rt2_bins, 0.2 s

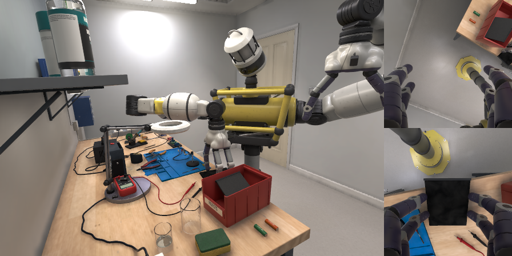R 435 -99 26, 0 0 -100, 74 68 0, 118, tips 30 -73 234, 29 71 234, -29 72 234, -29 -71 234. L 480 400 351, 0 0 -100, -17 -99 0, 202, tips 29 117 235, 29 -117 235, -29 -117 235, -29 117 235. Camera 1323 229 498, -86 -45 -23, -45 89 -6

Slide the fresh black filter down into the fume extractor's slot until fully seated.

0 129 132 128 128 128 139 107 128 129 129 128 128 128 128 128 128 128 128 128 128 128 128 128 128 128 0 128 128 128 128 128 128 128 128 128 128 128 128
